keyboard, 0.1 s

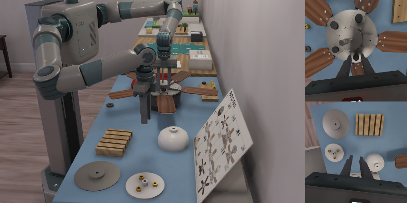R -33 575 1056, 0 100 0, 31 0 95, 28. L 52 632 1502, 0 100 0, 100 0 -5, 38. Base. Camera 771, -1 43 90, 100 1 0

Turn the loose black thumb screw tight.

R> a17 f10 s10 e3
